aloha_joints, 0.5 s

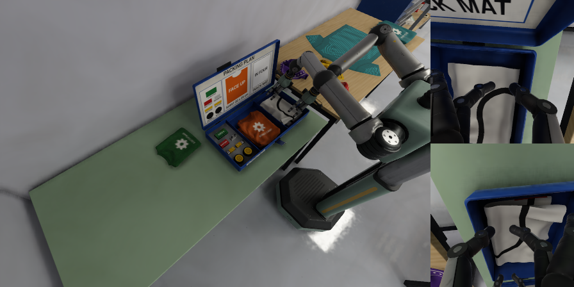R joints 111 14 -120 111 -58 1 94, 490 -31 80, 16 5 -99, -1 100 5, 24, tips 0 -22 145, 23 102 129, 0 20 147, -23 102 129. L joints 98 -13 -124 43 -67 21 -119, 683 -28 82, 17 6 -98, 1 -100 -6, 23, tips 0 21 145, 23 -99 132, 0 -20 146, -23 -100 131. Torso joints 699. Base. Camera 194 1000 1053, 38 -35 -85, -64 -77 3
[1.718, -0.231, -2.164, 0.754, -1.175, 0.364, -2.074, 0.18, 0.000, 0.021, 0.145, 0.023, -0.099, 0.132, 0.000, -0.020, 0.146, -0.023, -0.100, 0.131, 1.933, 0.243, -2.098, 1.937, -1.005, 0.013, 1.647, 0.19, 0.000, -0.022, 0.145, 0.023, 0.102, 0.129, 0.000, 0.020, 0.147, -0.023, 0.102, 0.129, 0.699, 0.000, 0.000, 0.000]

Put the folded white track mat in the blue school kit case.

[1.794, -0.159, -2.113, 0.874, -1.214, 0.350, -2.058, 0.24, 0.000, 0.025, 0.145, 0.023, -0.103, 0.128, 0.000, -0.023, 0.147, -0.023, -0.103, 0.128, 1.984, 0.229, -2.039, 1.946, -1.053, 0.077, 1.682, 0.25, 0.000, -0.025, 0.145, 0.023, 0.102, 0.129, 0.000, 0.023, 0.147, -0.023, 0.103, 0.129, 0.699, 0.000, 0.000, 0.000]
